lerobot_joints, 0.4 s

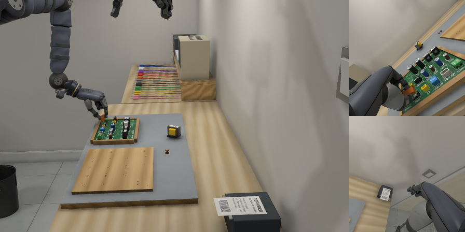R joints 104 12 -74 82 -114 96 -115, 591 12 528, 0 0 -100, 100 0 0, 96, tips 15 -12 123, 21 106 124, 4 106 125, -13 107 122, -28 104 102. L joints 15 94 -108 107 -63 -63 160, 199 555 74, 26 19 -95, -91 -27 -31, 2, tips 15 -34 124, 16 -59 125, 6 -44 65, -10 -42 58, -22 -41 52. Torso joints 832. Camera 878 -752 585, -26 91 -34, 96 27 -2
{"right_j1.pos": 103.6, "right_j2.pos": 12.2, "right_j3.pos": -74.4, "right_j4.pos": 82.0, "right_j5.pos": -114.2, "right_j6.pos": 96.4, "right_j7.pos": -114.7, "right_grip.pos": 100, "right_thumb_x.pos": 15.0, "right_thumb_y.pos": -12.0, "right_thumb_z.pos": 123.1, "right_index_x.pos": 21.1, "right_index_y.pos": 105.6, "right_index_z.pos": 124.2, "right_middle_x.pos": 4.0, "right_middle_y.pos": 106.3, "right_middle_z.pos": 125.3, "right_ring_x.pos": -12.5, "right_ring_y.pos": 106.7, "right_ring_z.pos": 121.6, "right_little_x.pos": -28.1, "right_little_y.pos": 104.4, "right_little_z.pos": 102.2, "left_j1.pos": 15.0, "left_j2.pos": 93.9, "left_j3.pos": -108.1, "left_j4.pos": 106.7, "left_j5.pos": -63.0, "left_j6.pos": -63.3, "left_j7.pos": 160.5, "left_grip.pos": 3, "left_thumb_x.pos": 15.0, "left_thumb_y.pos": -34.1, "left_thumb_z.pos": 123.9, "left_index_x.pos": 15.7, "left_index_y.pos": -58.8, "left_index_z.pos": 125.3, "left_middle_x.pos": 6.4, "left_middle_y.pos": -44.4, "left_middle_z.pos": 65.0, "left_ring_x.pos": -10.4, "left_ring_y.pos": -41.6, "left_ring_z.pos": 57.7, "left_little_x.pos": -21.6, "left_little_y.pos": -41.1, "left_little_z.pos": 52.3, "t1.pos": 832.0}

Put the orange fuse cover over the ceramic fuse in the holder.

{"right_j1.pos": 103.6, "right_j2.pos": 12.2, "right_j3.pos": -74.4, "right_j4.pos": 82.0, "right_j5.pos": -114.2, "right_j6.pos": 96.4, "right_j7.pos": -114.7, "right_grip.pos": 100, "right_thumb_x.pos": 14.9, "right_thumb_y.pos": -12.0, "right_thumb_z.pos": 123.1, "right_index_x.pos": 21.1, "right_index_y.pos": 105.6, "right_index_z.pos": 124.3, "right_middle_x.pos": 3.9, "right_middle_y.pos": 106.3, "right_middle_z.pos": 125.3, "right_ring_x.pos": -12.6, "right_ring_y.pos": 106.7, "right_ring_z.pos": 121.6, "right_little_x.pos": -28.2, "right_little_y.pos": 104.3, "right_little_z.pos": 102.2, "left_j1.pos": 14.9, "left_j2.pos": 92.2, "left_j3.pos": -108.2, "left_j4.pos": 105.1, "left_j5.pos": -62.6, "left_j6.pos": -63.7, "left_j7.pos": 160.7, "left_grip.pos": 0, "left_thumb_x.pos": 15.1, "left_thumb_y.pos": -40.5, "left_thumb_z.pos": 122.3, "left_index_x.pos": 16.5, "left_index_y.pos": -53.2, "left_index_z.pos": 123.8, "left_middle_x.pos": 6.3, "left_middle_y.pos": -44.2, "left_middle_z.pos": 65.2, "left_ring_x.pos": -10.6, "left_ring_y.pos": -41.7, "left_ring_z.pos": 57.5, "left_little_x.pos": -21.2, "left_little_y.pos": -41.1, "left_little_z.pos": 52.1, "t1.pos": 832.0}
